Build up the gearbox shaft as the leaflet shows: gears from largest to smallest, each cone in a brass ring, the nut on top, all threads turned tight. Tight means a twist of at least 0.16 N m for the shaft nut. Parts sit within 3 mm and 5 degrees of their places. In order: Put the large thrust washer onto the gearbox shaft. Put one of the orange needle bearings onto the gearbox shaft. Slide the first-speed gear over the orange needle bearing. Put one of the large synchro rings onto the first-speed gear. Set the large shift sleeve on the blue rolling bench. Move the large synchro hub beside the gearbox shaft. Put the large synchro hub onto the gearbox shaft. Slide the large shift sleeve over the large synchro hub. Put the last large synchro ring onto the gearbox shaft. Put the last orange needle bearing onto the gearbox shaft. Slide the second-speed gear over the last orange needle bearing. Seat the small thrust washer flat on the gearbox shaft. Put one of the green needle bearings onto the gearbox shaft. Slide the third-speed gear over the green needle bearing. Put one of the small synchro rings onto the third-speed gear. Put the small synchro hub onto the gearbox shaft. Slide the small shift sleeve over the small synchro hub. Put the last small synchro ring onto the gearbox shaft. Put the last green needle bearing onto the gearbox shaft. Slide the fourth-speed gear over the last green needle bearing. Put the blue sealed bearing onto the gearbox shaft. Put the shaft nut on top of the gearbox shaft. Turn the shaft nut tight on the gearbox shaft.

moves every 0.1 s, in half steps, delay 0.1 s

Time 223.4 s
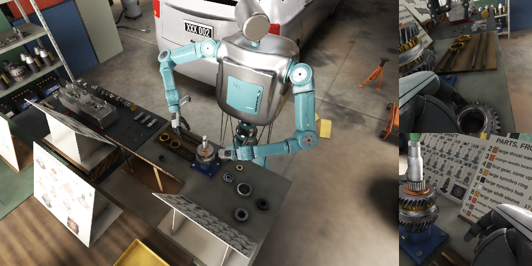C548 R468744471547587483466500406041t515508624i515585625m507544574e441688573 L522772452504589545600500491051t516498625i515407627m506456574e614719435

Lt500491500i500505501m500500499
L500500500t501476499i501523503m500500497
Lt502461495i502538500
Lt502459493i502538498m500500497
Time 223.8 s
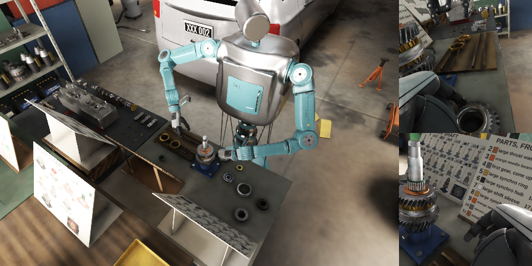C548 R468744471547587483466500406041t515508624i515585625m507544574e441688573 L522772452503589545600501491046t516494625i516409628m506456572e614719435

Lt503457492i502537497m500500497
Lt503456491i501535496m500500497
Lm500500497
Lm500500497
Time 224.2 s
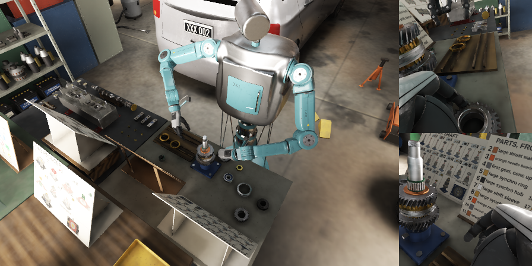C548 R468744471547587483466500406041t515508624i515585625m507544574e441688573 L522772452504589546600501491045t515494625i516410628m506456568e614719435

hold
L498500499500500500500t503460492i503539497m501500497
hold
hold
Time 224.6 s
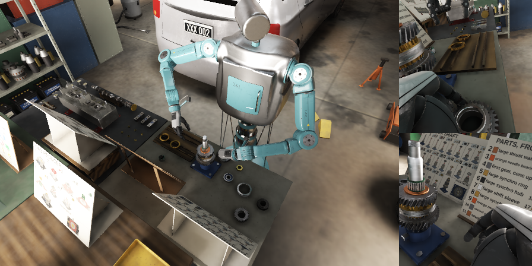C548 R468744471547587483466500406041t515508624i515585625m507544574e441688573 L522773452504589545600500491044t516492625i515409627m506456565e614719435

Lm500499498
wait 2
L500500500500496500500t501479498i501520501
L500500500500494500500t501500500i500501500m500501501
Lt500501500i500499500
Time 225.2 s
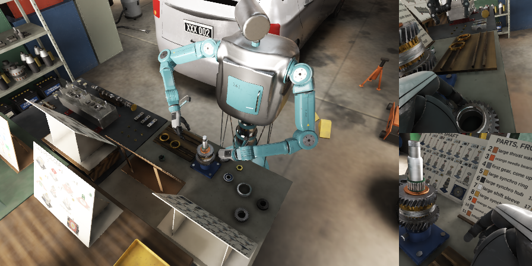C548 R468744471547587483466500406041t515508624i515585625m507544574e441688573 L522773452504589545600500492045t516492625i515408627m507455562e614719435

L500502500500498500500t500501500i500499500
hold
L502500501t500497500i500497499m499500511
Lt500491500i500504501m499500509
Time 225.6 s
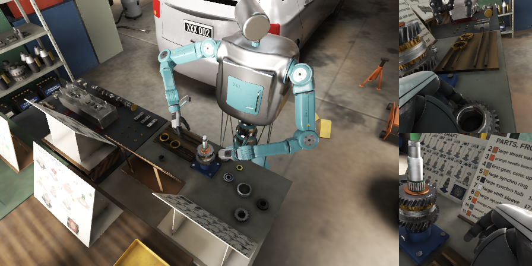C548 R468744471547587483466500406041t515508624i515585625m507544574e441688573 L522773452503589546600500494049t516495625i515406627m507456563e614719435

Lt500483499i500512501m500500503
Lt501473497i501525501m500500497
Lt503460492i503540498
Lt503460491i503540497m500500497
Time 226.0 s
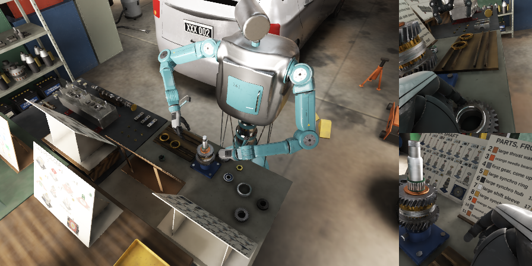C548 R468744471547587483466500406041t515508624i515585625m507544574e441688573 L522773452503589546600500494045t515492625i515407627m506457570e615719435

Lt503458490i502541495m500500497
Li502541495m500500497
Lm500500497
hold
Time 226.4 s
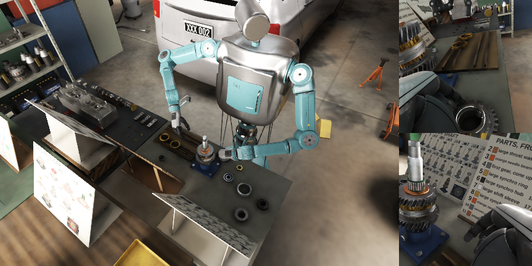C548 R468744471547587483466500406041t515508624i515585625m507544574e441688573 L522773452503589546600500494043t516491625i515408627m506457565e615719435

hold
Lm500499499
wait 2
L500490500
L500476500
L498458499
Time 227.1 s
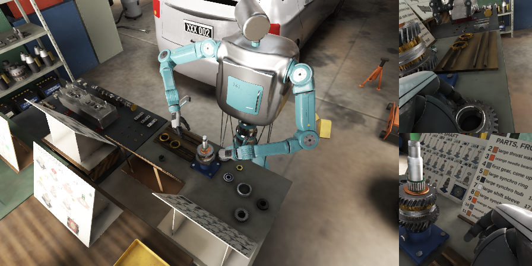C548 R468744471547587483466500406041t515508624i515585625m507544574e441688573 L522772452503589546600499494044t515491625i515408627m506456563e615719435

L497444501500498500500
L492422503500492500500e507480477
L491406505500486500500
L488394507500482500500
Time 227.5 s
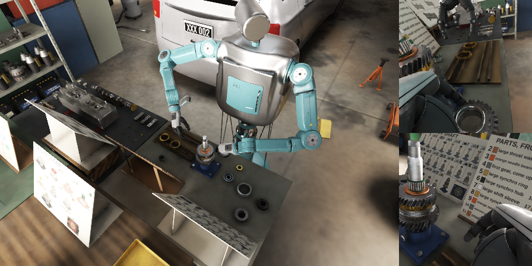C548 R468744471547587483466500406041t515508624i515585625m507544574e441688573 L521759453501589545600499498044t515491625i515408627m506456563e616717432

L487390509502482501500
L486386511502482501500
L486386511500480500500
L486384511500480500500
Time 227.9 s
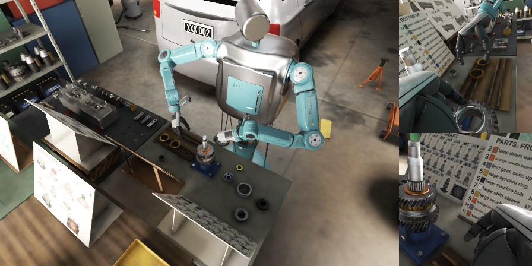C548 R468744471547587483466500406041t515508624i515585625m507544574e441688573 L518736455495589545599500511044t515491625i515408627m506456563e615713427

L485386508500480500500
L479390498500478500500
L468398484500478500500
L451422458502478501500
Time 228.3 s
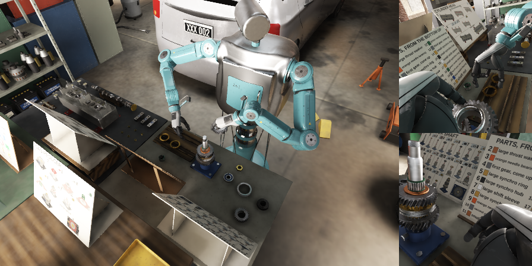C548 R468744471547587483466500406041t515508624i515585625m507544574e441688573 L514713455488589543596500527044t515491625i515408627m506456563e606707422

L438450436502478501500
L436478431500482500500
L442494440499486502500
L454510457499492502500t505459490m500499499
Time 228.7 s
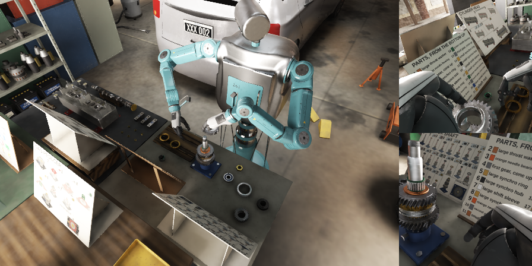C548 R468744471547587483466500406041t515508624i515585625m507544574e441688573 L500705441482589542591499541044t514491625i515408627m506456563e593700419

L465518472
L478514487
hold
hold
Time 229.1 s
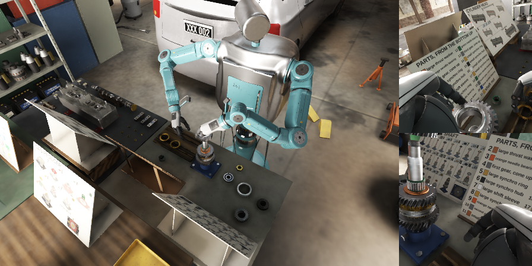C548 R468744471547587483466500406041t515508624i515585625m507544574e441688573 L495708438481589542591500542044t515491625i515408627m506455562e590700419

hold
L503514499
L503532499
L504556502
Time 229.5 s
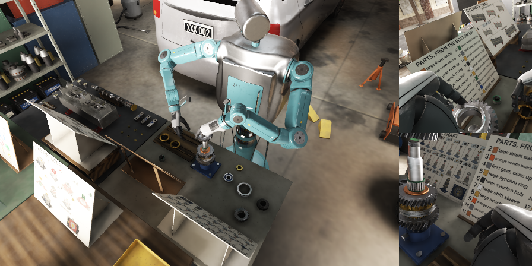C548 R468744471547587483466500406041t515508624i515585625m507544574e441688573 L495710438481589541591500542044t515491625i515408627m506455562e591701420

L502570501
L502572501
L501560498
L501540498
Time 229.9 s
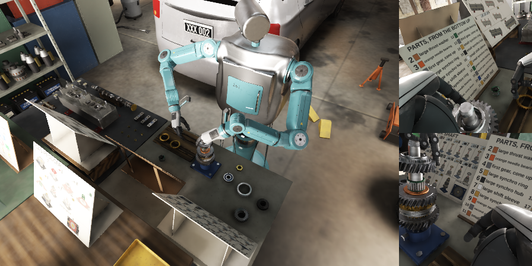C548 R468744471547587483466500406041t515508624i515585625m507544574e441688573 L496725438481589541591500542044t515491625i515408627m506455562e596708424

L500526500
L500526500
L500530500
L500528500
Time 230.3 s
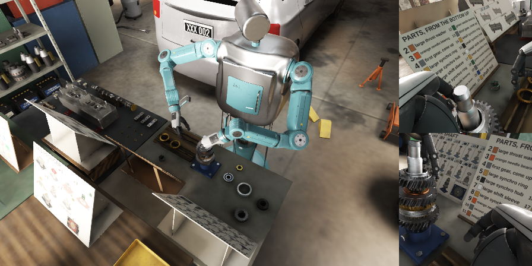C548 R468744471547587483466500406041t515508624i515585625m507544574e441688573 L496731438481589541591500542044t516491625i515408627m506455562e597710425

L500520500
hold
L502502501
hold
hold
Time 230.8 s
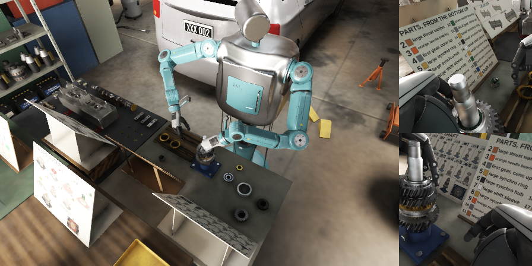C548 R468744471547587483466500406041t515508624i515585625m507544574e441688573 L496734438481589541591500542044t517491625i515408627m506455562e597711427

Lt501479497i501521500
Lt499500500i500501500
L500500500t500501500i500499500
Lt500502500
Lt500501500i500499500
Lt500502500i500499500
Lt499508500i500493499m500501504
Lt499511499i501492498m500502507
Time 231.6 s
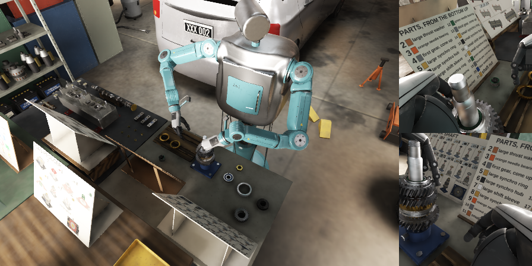C548 R468744471547587483466500406041t515508624i515585625m507544574e441688573 L496734438481589541591500542050t517495625i514403626m506455563e597711427

Lt499508499m500502507
Lt499503500i500498500m500500506
Li500499500m500500505
R492504503500498500500 L503490495i500501500
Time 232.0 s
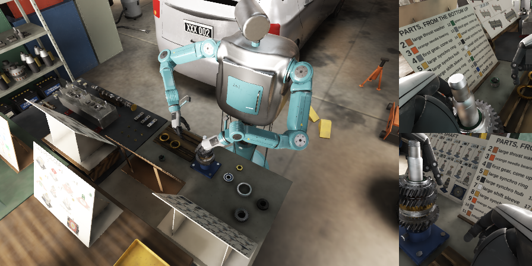C548 R468744471547587483466500406041t515508624i515585625m507544574e441688573 L496734438481589541591500542061t515504624i515398625m506457571e598711427

R477512511501496498500 L509472482i500502501m500500502
R461522521501492498500 L518458460i500503501
R443532530500490500500 L529452436i500504500
R435536533500490500500 L545468426i500504500
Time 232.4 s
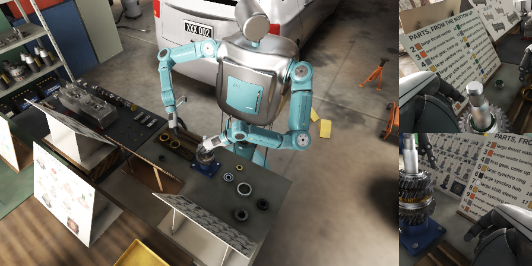C548 R460749475548586485470500404041t515508624i515585625m507544574e441685574 L499727430481589541591500542059t515504625i515402626m506457574e600707423

R432536534500490500500 L565492427502500501500
R442532532500488500500 L577520433
R456524525499490502500 L585538441504500502500
R475516514 L585546446
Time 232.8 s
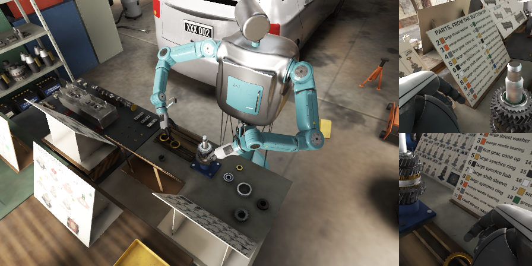C548 R449755481549586488477500403041t515508624i515585625m507544574e441685575 L512728418480589542591501542058t515504625i515404625m506457574e610705421

R488506505 L586548447504500500500
L586550447
L586550448504500502500
L576544455
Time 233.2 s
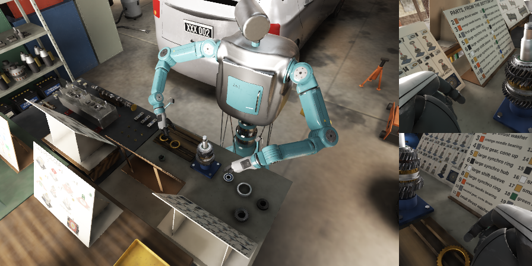C548 R447756482549587489478500402041t515508624i515585625m507544574e441686575 L532739406479587545591500542058t515504625i515404625m506457574e629705424

L561534463
L539522475
L517512488
L504504497
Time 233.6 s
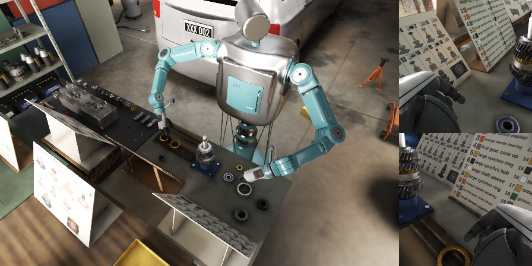C548 R447756482549587489478500403041t515508624i515585625m507544574e441686575 L541744400479587545591501542058t515504625i515404625m506457574e634704426

hold
hold
R503516484 Lt500498500i500503500
R506530470 Lt500496500i500505500
R506542465e502536461 Lt500496500i500505500
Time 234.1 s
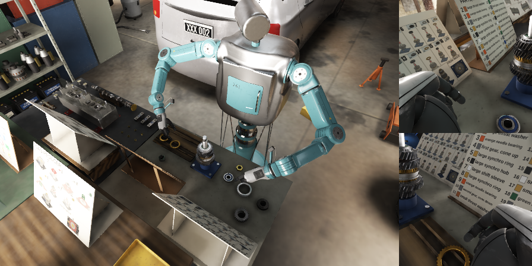C548 R447758480549587489478500402041t515508624i515585625m507544574e442690572 L541744400479587545591500542056t515502625i515406625m506457574e634704426

R503544470500498500500 Lt500496500i500505500
R503542481 L500500500502500501500t500496500
R503538495 Lt500496500
R500524500 Lt500498500i500503500
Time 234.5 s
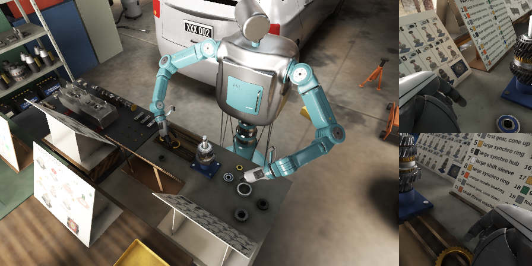C548 R448766475549586490479500402041t515508624i515585625m507544574e443695567 L541744400479587545591500542049t515498625i515411625m506457574e634704426

Lt500491500i500510500m500500498
Lt500499500i500502500m500500501
Li500496500m500500501
hold
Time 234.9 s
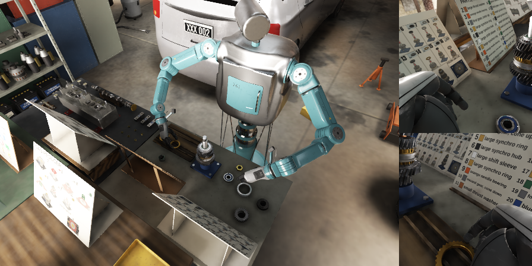C548 R448769475549587489479500402041t515508624i515585625m507544574e444697566 L541744400479586546591500542039t515492625i515418626m506457573e634704426

Li500497500
Rt500506500i500495500
hold
Rt500505500i500495500
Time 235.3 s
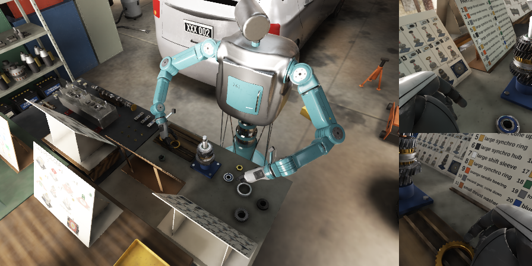C548 R448769475549587489479500402039t515509624i515584625m507544574e444697567 L541744400479586546591500542045t515494625i515412626m506457574e634704426

Rt500504500i500495500
hold
Rt500507499i501492499m500500498
Rt500509499i501491499m500500497
Rt500509499i501491499m500500497
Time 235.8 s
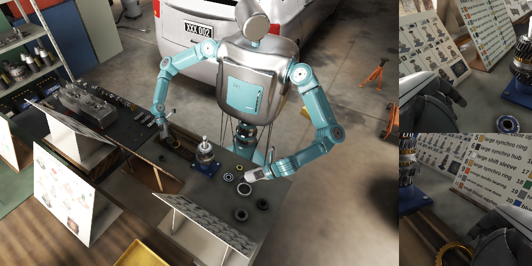C548 R448768475549587489479500402029t515516624i515576625m507544573e443696567 L541744400479586546591500542045t515494625i515412626m506457574e634704426

Rt500509499i501490499m500500497
Rt500511499i501489499m500500497
Rt500512498i501488498
Rt500513498i501487498m500500498
hold
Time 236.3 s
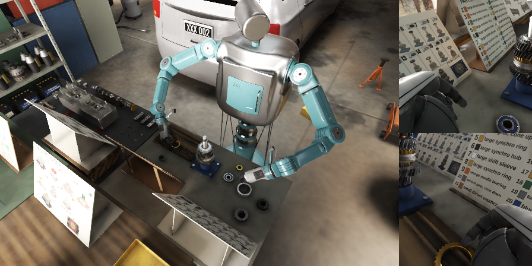C548 R448768475549587489479500402028t516517624i516576625m507544568e443696567 L541744400479586546591500542045t515494625i515412626m506457574e634704426

Rt500515497i501485497
hold
Rt501517497i502483496m500501498
Rt501518497i502482496
Rt501519496i502481495
Rt501520496i502480495m500500499
R503490499t501521495i502479495
R503470499t501523495i502478495m500500499
R504448495500502500500t501524495i501477494m500500499
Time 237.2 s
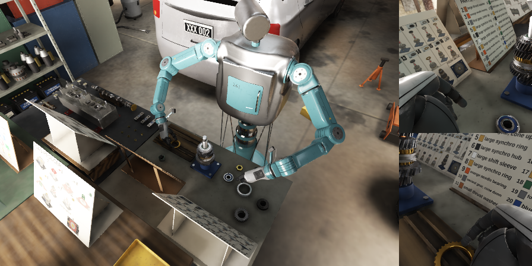C548 R448768475549587490479500402028t516517624i516576625m507545565e443696567 L541744400479586546591500542045t515494625i515412626m506457574e634704426

R512438490i502476494m500500499
R524430478t502526494i502475494m500500499
R539422466
R548414457500502500500
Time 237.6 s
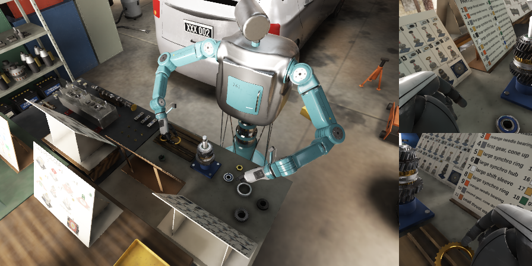C548 R451756473549587489478500402028t515517624i516575625m507545564e441690569 L541744400479586546591500542045t515494625i515412626m506457574e634704426

R552412457
R552412457
R552414457499502497500
R553414455
